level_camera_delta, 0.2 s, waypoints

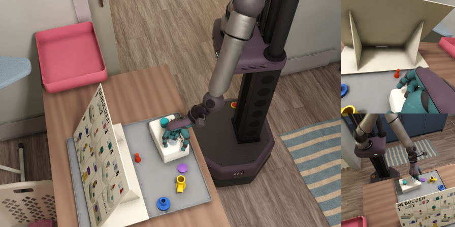R 3 1225 738, -11 90 -42, -97 -1 23, 32, tips 15 14 125, 16 80 126, 6 44 74, -10 40 66, -21 39 60. Base. Camera 1345, -1 81 59, 100 1 0

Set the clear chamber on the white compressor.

R501518499499500499501t500499500m500501501r501500500l501499500 B500500500
